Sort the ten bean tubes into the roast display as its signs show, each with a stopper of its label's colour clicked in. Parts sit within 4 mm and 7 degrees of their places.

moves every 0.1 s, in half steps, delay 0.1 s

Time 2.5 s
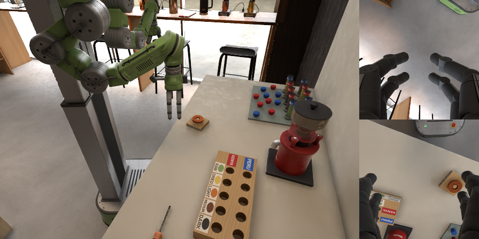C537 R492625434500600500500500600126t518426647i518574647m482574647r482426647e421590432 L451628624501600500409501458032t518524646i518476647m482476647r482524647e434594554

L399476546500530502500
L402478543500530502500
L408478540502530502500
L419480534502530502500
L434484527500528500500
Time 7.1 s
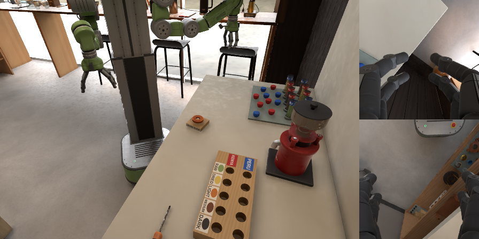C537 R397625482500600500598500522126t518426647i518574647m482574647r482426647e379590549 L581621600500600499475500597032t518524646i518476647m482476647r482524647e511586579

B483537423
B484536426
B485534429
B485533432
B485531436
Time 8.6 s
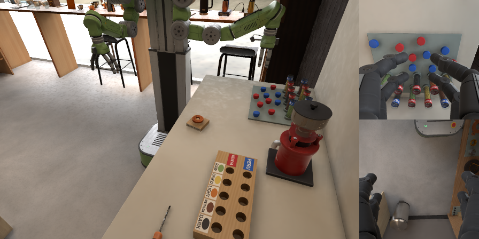C537 R391625532500600500593500463126t518426647i518574647m482574647r482426647e415590599 L609621525499600500534500594032t518524646i518476647m482476647r482524647e540586546

B498504493
hold
hold
hold
hold
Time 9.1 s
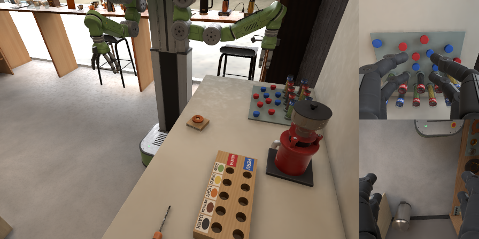C537 R392625534500600500592500461126t518426647i518574647m482574647r482426647e418590601 L610621523500600500536500593032t518524646i518476647m482476647r482524647e541586544

hold
hold
R498506502e500506500 L498506502e500506500
R498520502e500520500 L498518502e500520500
R498534500e500534500 L498532502e500534500
R498546500e500544500 L498544500e500546500
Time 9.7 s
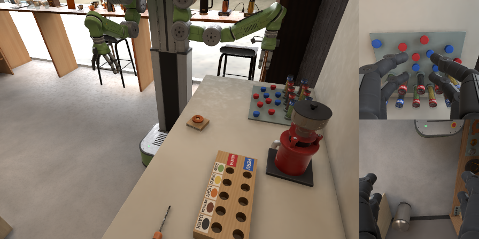C537 R392627534500600500592500461126t518426647i518574647m482574647r482426647e418592601 L610623523499600500536500593032t518524646i518476647m482476647r482524647e541588544

R498554500e500554500 L498554500e500554500
R498554500e500554500 L498552500e500552500
R498548502e500548500 L498546500e500548500
R498544502e500546500 L498544500e500546500
R498546502e500546500 L498544502e500546500
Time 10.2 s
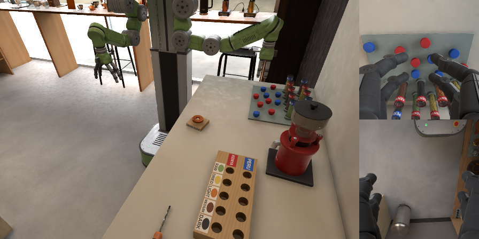C537 R392640534500600500592500461126t518426647i518574647m482574647r482426647e418605601 L610636522500600500536500593032t518524646i518476647m482476647r482524647e541601544

R498546500e500546500 L498544502e500546500
R498544500e500544500 L498542502e500544500
R498542500e500542500 L498542500e500542500
R498538502e500538500 L498536500e500538500
R498526502e498528500 L498524500e502528500
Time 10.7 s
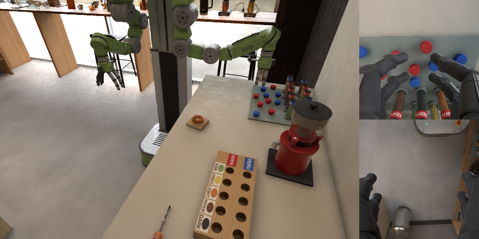C537 R391652534500600500592500461126t518426647i518574647m482574647r482426647e418617601 L610649523500600500536500593032t518524646i518476647m482476647r482524647e541613544

hold
hold
hold
hold
L498502502
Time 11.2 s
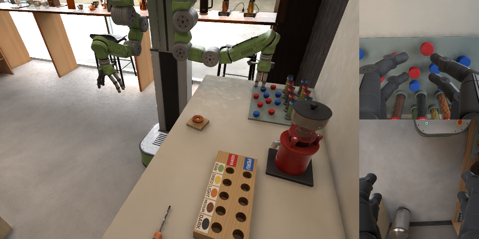C537 R392656534500600500592500461126t518426647i518574647m482574647r482426647e418621601 L610652522500600500536500593032t518524646i518476647m482476647r482524647e541617544

L498516509
L499530515e491518506
L499542518500498498500e485520509
L499546518500496498500
L497542519500494500500
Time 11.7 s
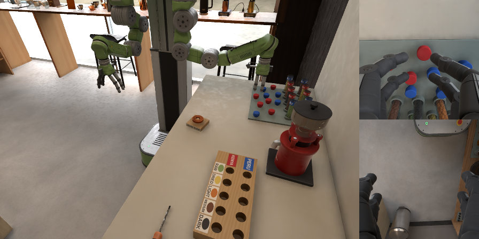C537 R392656534500600500592500461126t518426647i518574647m482574647r482426647e418621601 L610659525500600500535500594032t518524646i518476647m482476647r482524647e540620546

L499534516500494500500e493514505
L500520510e494504503
Le498500500
hold
hold
L498516500t500495500i500505500m500505500r500495500
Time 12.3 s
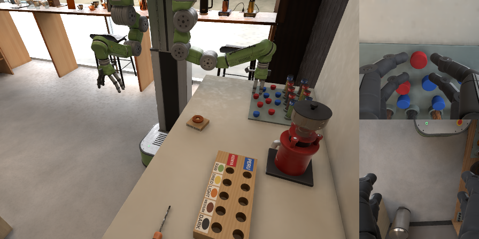C537 R391656534500600500592500461126t518426647i518574647m482574647r482426647e418621601 L610665528500600500532500595032t518524646i518476647m482476647r482524647e538623547

L498534498
L498534498i500505500m500505500r500495500
L498522500t500495500i500505500m500505500r500495500
Li500505500m500505500r500495500
Lt500495500i500505500m500505500r500495500
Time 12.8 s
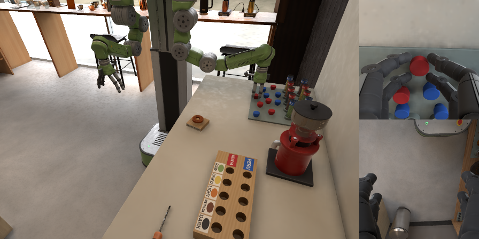C537 R392656534500600500592500461126t518426647i518574647m482574647r482426647e418621601 L610671527500600500532500595021t518519646i518481647m482481647r482519647e537627547

Lt500495500i500505500m500505500r500495500
Lt500495500i500505500m500505500r500495500
Lt500495500i500505500m500506500r500494500
L500500500t500498499i500504498m500504498r500496498
Lt500494497i500510495m500510495r500490495
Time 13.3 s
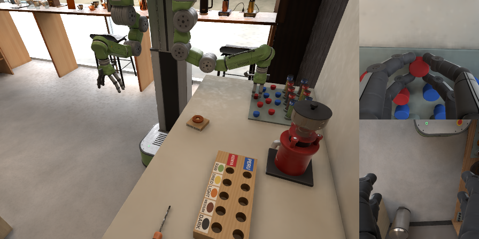C537 R391656534500600500592500461126t518426647i518574647m482574647r482426647e418621601 L610671528500600500532500595009t518512647i518487647m482487647r482513647e537627547

L498496500t500490495i500516492m500516492r500484492
L498478502t500488494i500517492m500517492r500483492
L502458502t500489495
L520442500i500516493m500515493r500484493
L541430500
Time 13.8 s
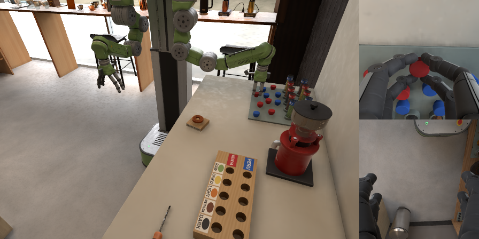C537 R392656534500600500592500461126t518426647i518574647m482574647r482426647e418621601 L610667528500600500532500595003t519509645i518491645m482491645r482509645e538625547

L561422500
L575420498
L583424498
L586430500
Re500502500 L587440500e577422489
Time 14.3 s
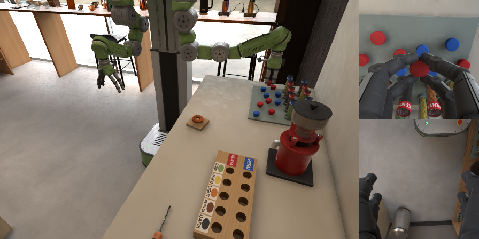C537 R392656534500600500592500461126t518426647i518574647m482574647r482426647e418621601 L627648527499600500532501595002t519509645i518491645m482492645r482509645e555608544

L586450500
L581468499
L573488498
L559506499
L545516500501500496500
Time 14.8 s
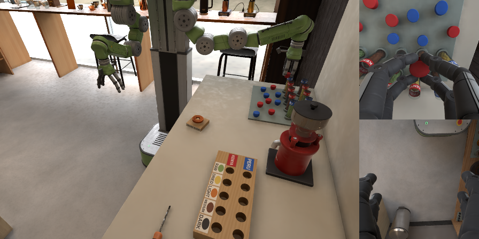C537 R392656534500600500592500461126t518426647i518574647m482574647r482426647e418621600 L649638527498600500532501595002t519509645i518491645m482492645r482509645e576591542

L523514502
L506506501
hold
hold
L500506500
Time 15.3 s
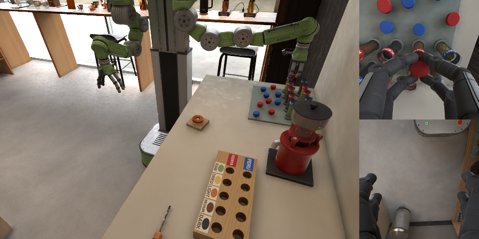C537 R391656534500600500592500461126t518426647i518574647m482574647r482426647e418621600 L655640527500600500532500595002t519509645i518491645m482492645r482509645e580589541

L500514498
L500518498
L498522500
L496526501
L496534501
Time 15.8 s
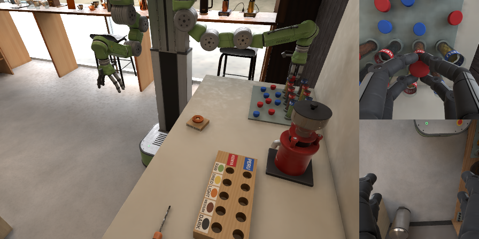C537 R392656534500600500592500461126t518426647i518574647m482574647r482426647e418621600 L655644526500600500532500595002t519509645i518491645m482492645r482509645e580591541

L496542501
L492556502
L494558501
L496552501
L498526500
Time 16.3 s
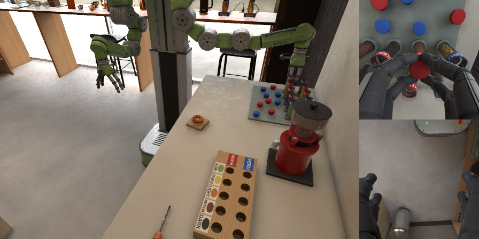C537 R390656534500600500592500461126t518426647i518574647m482574647r482426647e418621601 L655647526503600500532499595001t520508644i518491644m482492644r482509645e580594541

L498500500
L500480500
L498466500
L496460501
L493466503
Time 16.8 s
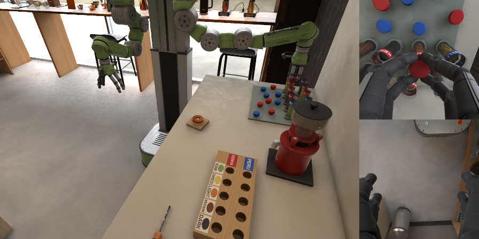C537 R392655534499600500592501461126t518426647i518574647m482574647r482426647e418621600 L656644526500600501532500595002t520508645i518490645m482492645r482509645e580591541

L494482503
L498492500
hold
hold
hold
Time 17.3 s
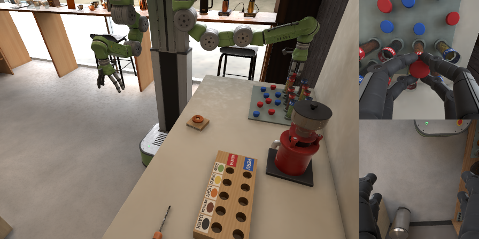C537 R392656534500600500592500461126t518426647i518574647m482574647r482426647e418621601 L655640526500600500532500595002t520509645i518490645m482492645r482510645e580588541

hold
L489480496
L478464490
L456460484
L437470478
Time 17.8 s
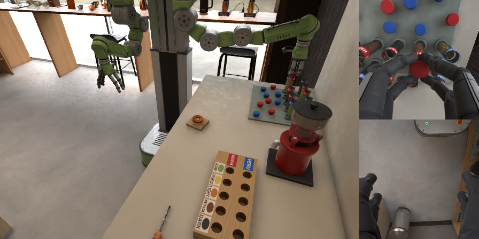C537 R392656534500600500592500461126t518426647i518574647m482574647r482426647e418621600 L654636525501600500532500595002t520509645i518490645m482492645r482510645e579587541

L423476468
Re500502500 L417482459e440514487
L415488447
L419492440
L427494437
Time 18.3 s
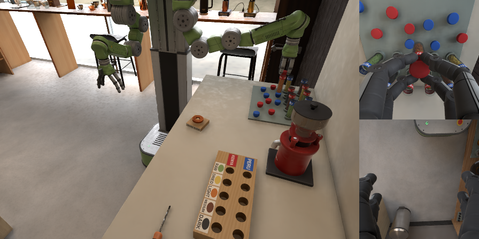C537 R391656534500600500592500461126t518426647i518574647m482574647r482426647e418621600 L635630516501600500532499595002t520509645i518490645m482492645r482510645e563591538

L435496439
L448498451
L463500464498500502500e481506487
L478500482
hold
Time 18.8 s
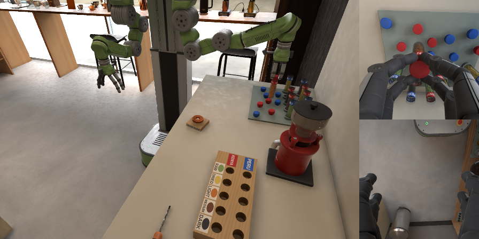C537 R391656534500600500592500461126t518426647i518574647m482574647r482426647e418621600 L619630502501600500532500595002t520509645i518490645m482492645r482510645e553591533

L498496500
hold
hold
B502500500
B509500501
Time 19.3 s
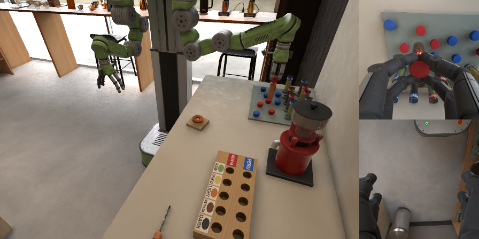C537 R392656534500600500592500461126t518426647i518574647m482574647r482426647e418621600 L619630501500600500532500595002t520509645i518490645m482492645r482510645e553591533

B520500503
B532501504
B542501506
B550501507
B556501507
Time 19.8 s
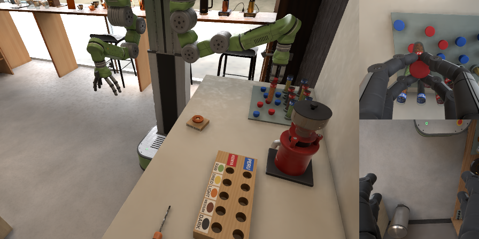C537 R388655522500600500592500462126t518426647i518574647m482574647r482426647e413621588 L615630492500600499531501595002t520509645i518490645m482492645r482510645e549591522

B559501507
B559501508
B557501508
B552501507
B545501506
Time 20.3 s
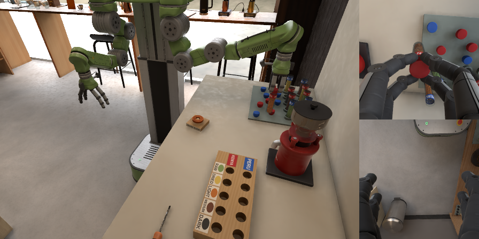C537 R378656491500600500594500465126t518426647i518574647m482574647r482426647e402621558 L607630466500600500528500596002t520509645i518490645m482492645r482510645e539591496

B537501505
B526500503
B514500502
hold
hold
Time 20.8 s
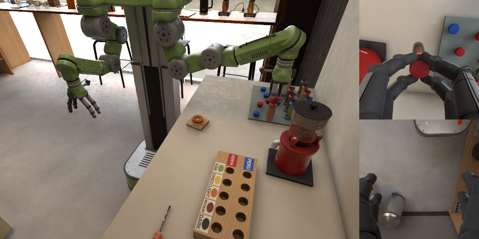C537 R373656472500600501594500466126t518426647i518574647m482574647r482426647e396621542 L602630452500600500527500596002t520509645i518490645m482492645r482510645e535591481

hold
hold
hold
hold
hold
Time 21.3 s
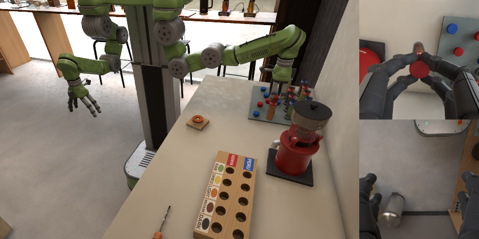C537 R374656474500600500594500466126t518426647i518574647m482574647r482426647e396621541 L602630453500600500527500596002t520509645i518490645m482492645r482510645e535591481

hold
hold
hold
hold
hold
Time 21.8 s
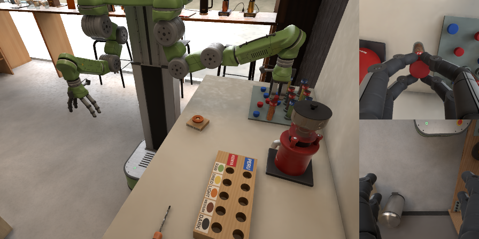C537 R374656473500600500594500466126t518426647i518574647m482574647r482426647e396621541 L602630453500600500527500596002t520509645i518490645m482492645r482510645e535591481

L485510485
L471524467
L460534451
L452536440
L442532430500502500500
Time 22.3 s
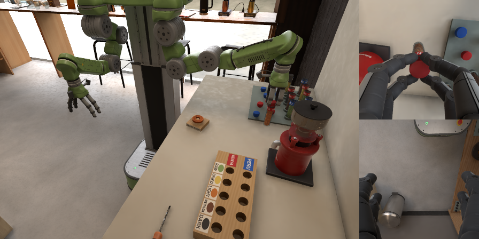C537 R374656473500600500594500466126t518426647i518574647m482574647r482426647e396621541 L597634447500600500527500596002t520509645i518490645m482492645r482510645e531595479

L437526425
L434514421500502500500
L433502417498504500500
L435486415
L440474410498504502500e487482456
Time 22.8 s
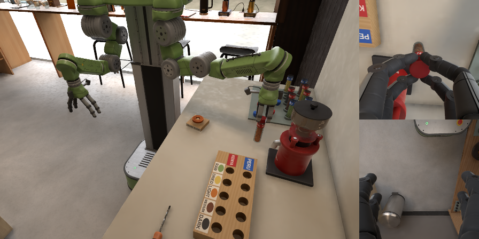C537 R374656473500600500594500466126t518426647i518574647m482574647r482426647e396621541 L581640426501600500529500596002t520509645i518490645m482492645r482510645e523598472

L446462409500504502500e496480448
L450458410500504500500e497474443
L448460408498506500500
L442468409498506500500
L436478412498504500500e487482441
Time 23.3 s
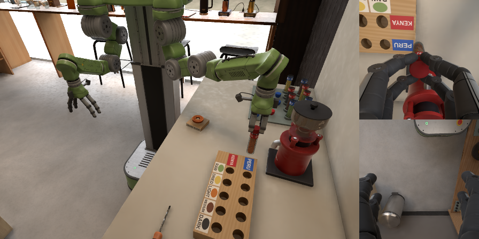C537 R374656473500600500594500466126t518426647i518574647m482574647r482426647e396621541 L567632401500600501533499595002t520509645i518490645m482492645r482510645e521591459

L432486413498504500500e485492442
L432494413498504500500e481492443
L433498417498504498500e479488445
Re500498500 L434504423498504498500e478492447
L435508429498504500500
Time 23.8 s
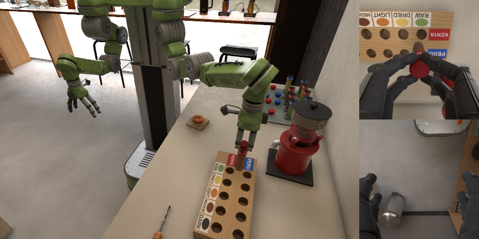C537 R374656473500600500594500466126t518426647i518574647m482574647r482426647e396621541 L550629377500600501536499593002t520509645i518490645m482492645r482510645e516586443

L441512434498504500500
L448514443
L459516455
L467514466
L482508483
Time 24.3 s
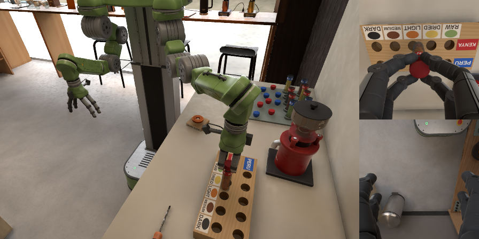C537 R374656473500600500594500466126t518426647i518574647m482574647r482426647e396621542 L535633360500600501538499592002t520509645i518490645m482492645r482510645e510584431

L493502497498502500500
hold
hold
hold
hold
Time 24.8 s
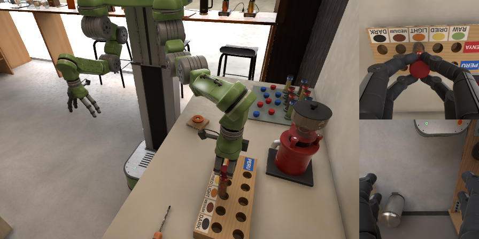C537 R374656473500600500594500466126t518426647i518574647m482574647r482426647e396621542 L533635357500600500539500592002t520509645i518490645m482492645r482510645e510584430

L499496504
hold
L501496504
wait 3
L507500503
L513502502
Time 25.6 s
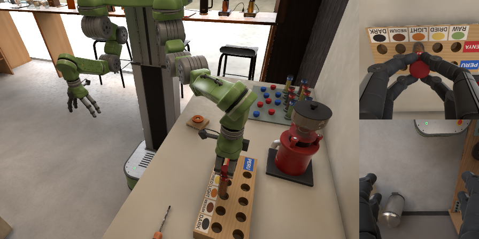C537 R374656473500600500594500466126t518426647i518574647m482574647r482426647e396621542 L533635357500600500539500592002t520509645i518490645m482492645r482510645e510584430

L511506502
L504508501
L498516502
L496520503
L496526503
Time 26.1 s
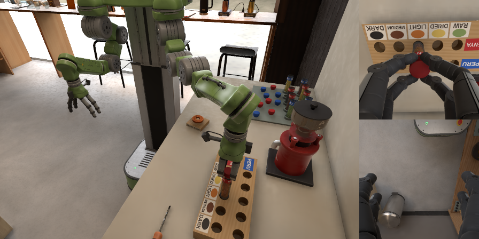C537 R374656473500600500594500466126t518426647i518574647m482574647r482426647e396621542 L535637357500600500539500592002t520509645i518490645m482492645r482510645e511585429

L498528500
L498528500
L496524503
L496512503
hold
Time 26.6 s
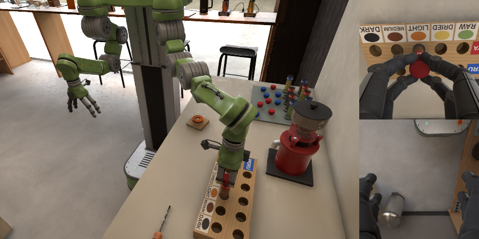C537 R374656473500600500594500466126t518426647i518574647m482574647r482426647e396621542 L535645356500600500539500592002t520509645i518490645m482492645r482510645e511590430

hold
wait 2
Lt499497498i500509496m500507496r500491496
L499502504t499508501i500496500m500494500r500505500
Lt499515501i500486501m500485501r500514501
Lt499516502i500485502m500483502r500515502
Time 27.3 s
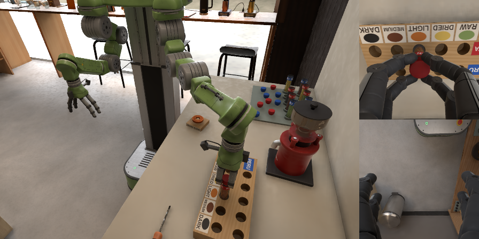C537 R374656473500600500594500466126t518426647i518574647m482574647r482426647e396621542 L535645356500600500539500592007t520512645i518489645m482490644r482511645e511590430

Lt499511502i500485502m500483503r500514502
Lt499503501i500493501m500492501r500506501
Li500499500m500499500r500501500
L498492502
L498476502498500498500m500502500
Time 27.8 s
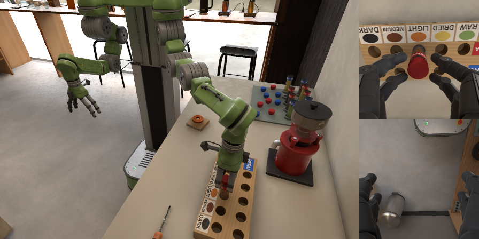C537 R374656473500600500594500466126t518426647i518574647m482574647r482426647e396621542 L535646357500600500539500592035t518525647i518474647m482474647r482525647e511590430

L499460506
L504456522499500496500
Re500498498 L509460537e499506525
L519472557500500498500
L530482572500500498500
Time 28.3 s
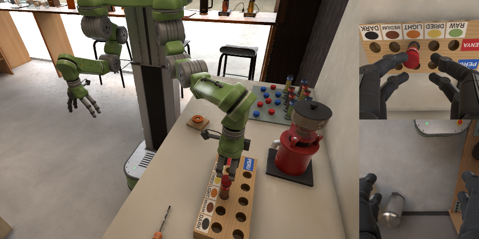C537 R373656473500600500594500466126t518426647i518574647m482574647r482426647e396621542 L536637361502600499539500592034t518525647i518475647m482475647r482525647e510589433

L541498584500500498500
L546508591500498498500
L551518596502498498500
L552524600502500498500
L552528602
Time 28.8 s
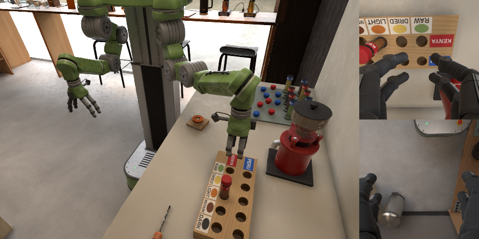C537 R374656473500600500594500466126t518426647i518574647m482574647r482426647e396621542 L548638384504600498539501592034t518525647i518475647m482475647r482525647e512598449

L554530600500500498500
L554530600499500496500
L552530600
L550530600502500498500
L550528600502500498500
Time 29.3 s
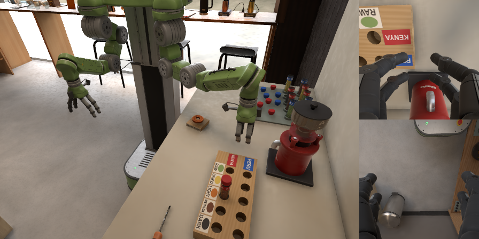C537 R374656473500600500594500466126t518426647i518574647m482574647r482426647e396621541 L562646410507600496539501592034t518525647i518475647m482475647r482525647e512608468

L549526598
L547522597499500496500
L542520592
L536516583
L529512568502500498500
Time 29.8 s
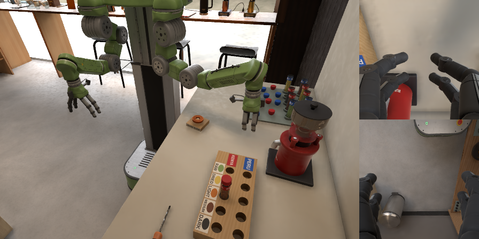C537 R374656473500600500594500466126t518426647i518574647m482574647r482426647e396621541 L574653435509600495539501592034t518525647i518475647m482475647r482525647e512616481

L522508551501500496500
L512506528
hold
hold
hold
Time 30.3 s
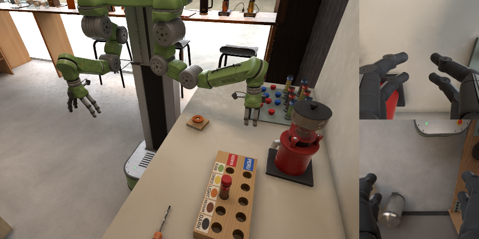C537 R374656473500600500594500466126t518426647i518574647m482574647r482426647e396621541 L579655444510599496539500592034t518525647i518475647m482475647r482525647e511619486

hold
B499500500
B493501500
B480502500
B465504500
